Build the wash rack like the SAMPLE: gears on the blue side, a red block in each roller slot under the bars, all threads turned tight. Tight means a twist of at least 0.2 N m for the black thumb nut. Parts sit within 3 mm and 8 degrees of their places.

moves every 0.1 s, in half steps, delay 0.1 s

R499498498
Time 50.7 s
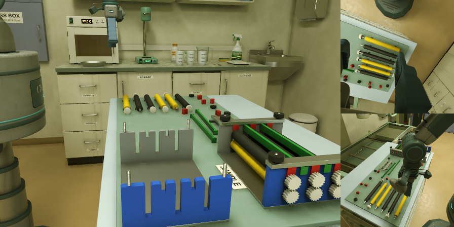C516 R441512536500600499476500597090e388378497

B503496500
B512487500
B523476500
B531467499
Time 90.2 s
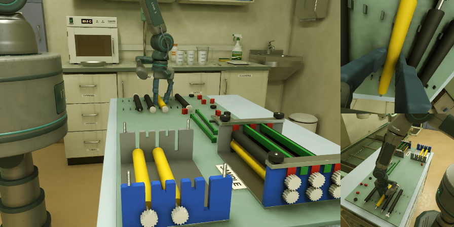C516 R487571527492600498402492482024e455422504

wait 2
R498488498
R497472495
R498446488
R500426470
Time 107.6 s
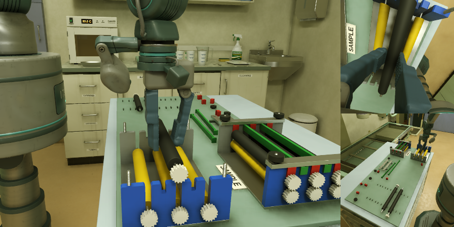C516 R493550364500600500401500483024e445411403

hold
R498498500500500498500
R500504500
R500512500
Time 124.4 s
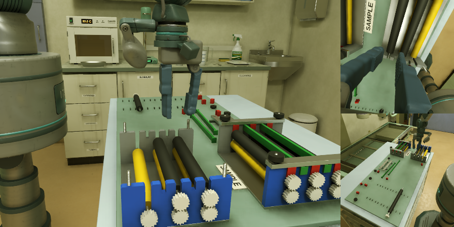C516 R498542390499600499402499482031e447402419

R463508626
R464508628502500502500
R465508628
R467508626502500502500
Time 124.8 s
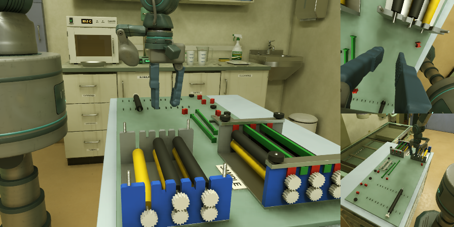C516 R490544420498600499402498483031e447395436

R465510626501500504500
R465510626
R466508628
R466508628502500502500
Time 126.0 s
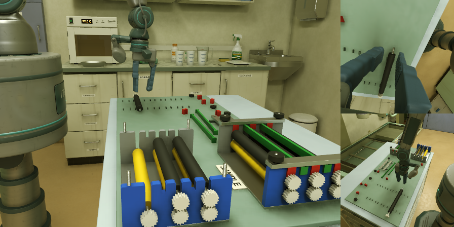C516 R469551500493600498402493483031e442397489

R471524609502500502500
R478534588
R487536553504500503500
R495530524
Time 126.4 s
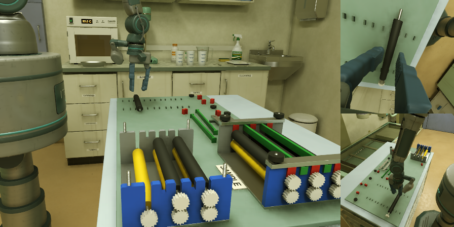C516 R463557521492600497402492482031e441404502

R499516504
R500504500
hold
hold
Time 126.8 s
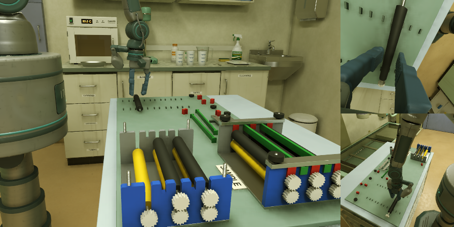C516 R463560522492600498402491482031e442406503

hold
hold
R501498496
R501498494
hold
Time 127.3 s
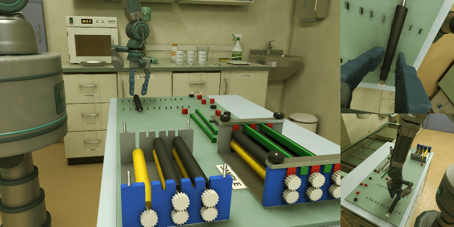C516 R463560522492600499402492482031e442406503

hold
hold
R498502500
R498510500
R498522500
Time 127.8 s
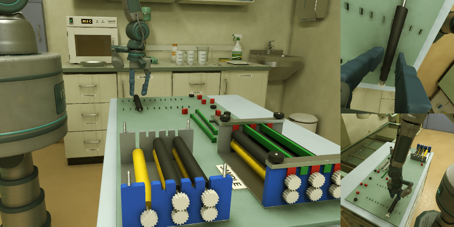C516 R463561522492600499402492482031e443406503

R498530500
R500534500
R500532498
R498524498
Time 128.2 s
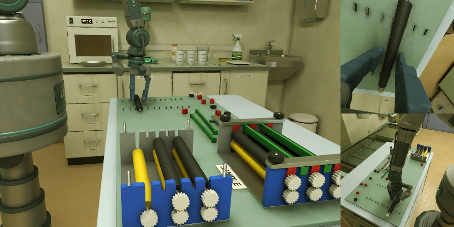C516 R463568523491600498402491482031e446413506

R498514498
R500506498
hold
R500498498
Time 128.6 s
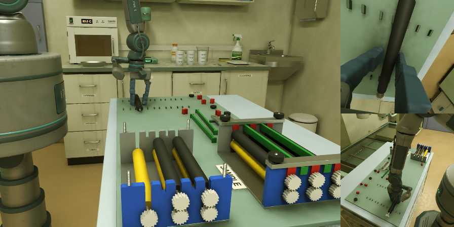C516 R463571522492600499402491482031e447415507

R500498498500500500469
hold
hold
hold
hold
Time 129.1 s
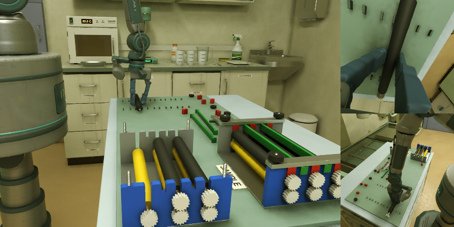C516 R464570522491600498402491482024e447414507

hold
hold
hold
R496486497
R496468497
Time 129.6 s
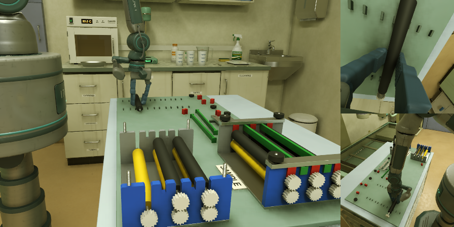C516 R464570522491600498402491482024e447414507

R498436500500504500500
R500408498500512500500
R498386498500526500500
R498374496500542498500
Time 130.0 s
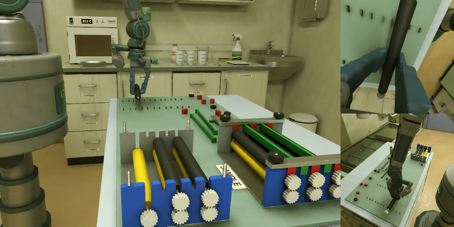C516 R464556523492600499401492489024e442405503

R500370486500550498500
R504376472500552500500
R509400438500552500500
R515426405500552500500
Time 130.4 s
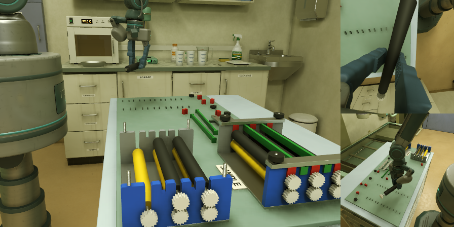C516 R464530519493600502404493525024e428387489

R518454383500552500500
R520476373497554499500
R520486371496554498500
R520488370496552498500
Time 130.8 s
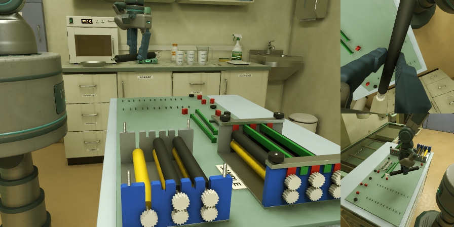C516 R469521491495600505424493565024e421378469

R520486368496552498500
R520488367496552499500
R520486368496554499500
R520488370496554500500
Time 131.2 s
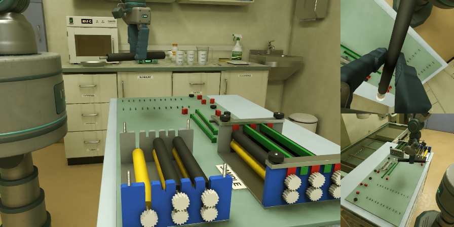C516 R472519467497600505450494586024e419376460

R521488371496552498500
R520488369496552499500
R520486369496552499500
R519486369496552499500
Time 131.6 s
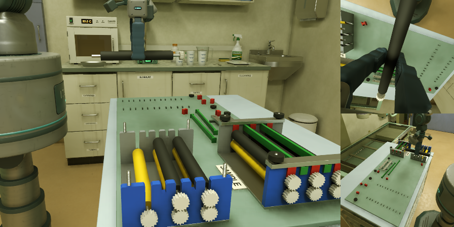C516 R477516439499600505488495599024e419376448

R520486371496554500500
R520486371496554500500
R518488370496552501500
R518486371496552501500
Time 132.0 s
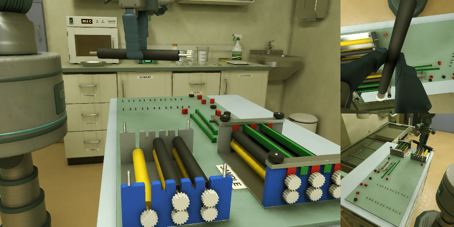C516 R482513408501600504532496595024e422379434

R520486372496552501500
R519488372496552500500
R518492370496554500500
R519504374496554501500
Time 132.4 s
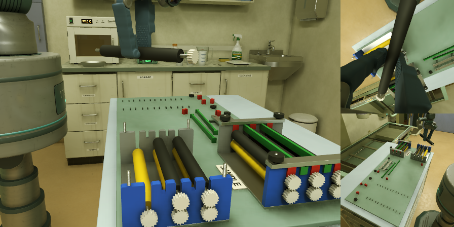C516 R485511385501600503562497579024e424383426

R517538390496552501500
R513578414497552500500
R507608450497552500500
R503620480497552501500
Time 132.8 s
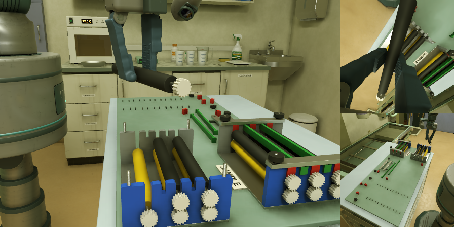C516 R488522364500600502588499548024e432393412

R499614497497544501500
R499600502498534499500
R499570502498522499500
R498542502498510500500
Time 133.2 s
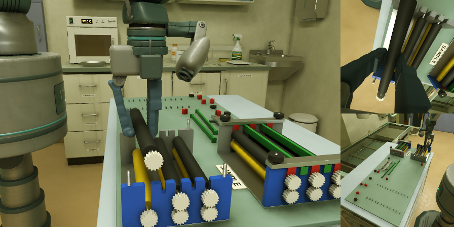C516 R489546363500600501598500520024e441406403

R498516502
hold
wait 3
R497496504
R495496503
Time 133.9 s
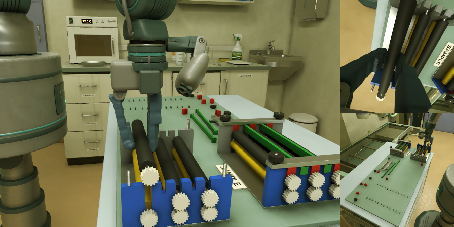C516 R489549363500600500598500518024e443410402

hold
hold
hold
R497498504
R497504504
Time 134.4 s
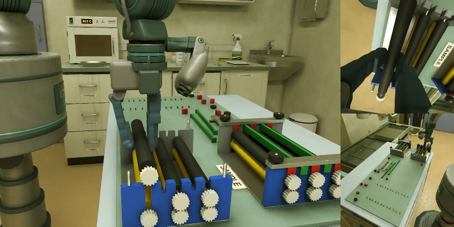C516 R488550363500600500598500518024e443410402

R498512502500502500500
R498520502
R498526502
R498530502
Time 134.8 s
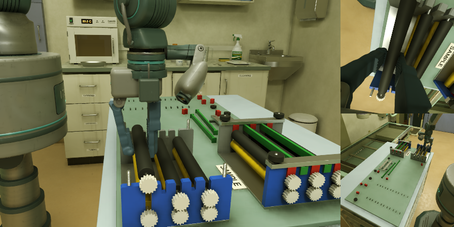C516 R488554363500600500599500517024e444412401

R500528500
R498524502
R498514500
R498506502
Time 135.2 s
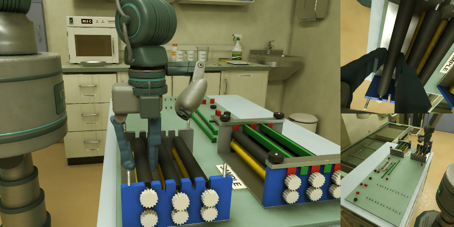C516 R489560363500600500598500517024e446416399

hold
hold
hold
R498500502498500500510
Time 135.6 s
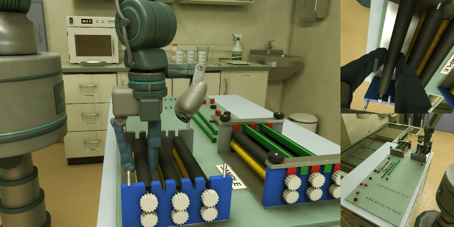C516 R489561363500600501599500517024e447417398

R498498502498500500507
hold
hold
hold
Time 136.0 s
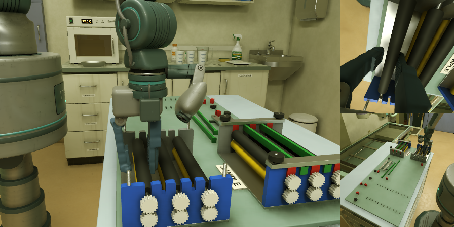C516 R489561363500600500598500517031e447417398

hold
hold
R500496502
R500492502
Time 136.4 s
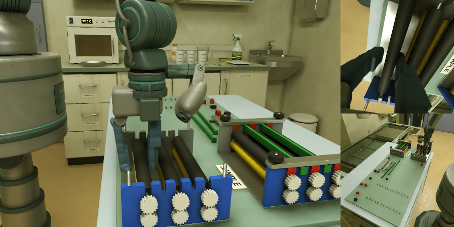C516 R489561363500600500598500517031e447417399

R500480502
R500466502
R502442511500496500500
R505426527500488500493
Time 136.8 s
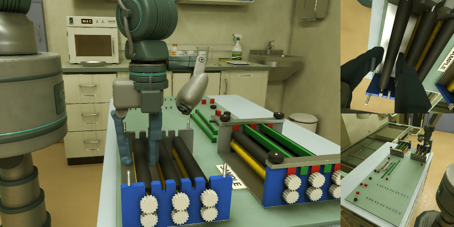C516 R489556363500600500598500518031e446415400

R518440566500460500500
R531466603500434500500
R539488621500420500500
R540500624500414500500
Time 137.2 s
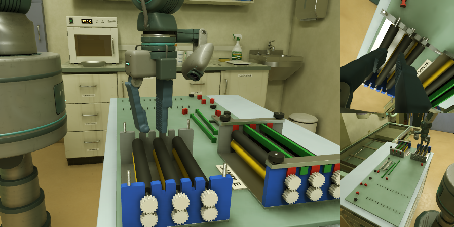C516 R494546379500600499587500550024e445406410

R540504622500412500500
R539504624501414501500
R540504625503414500500
R539506624502414499500
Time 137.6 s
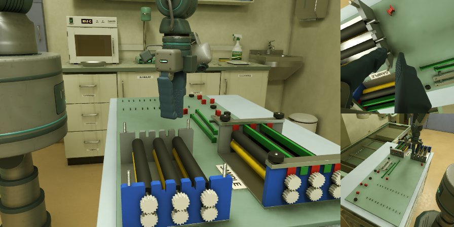C516 R505547409499600499531501595024e453404428

R538506624502414499500
R537504624502414500500
R539504624502412500500
R540504624500412498500
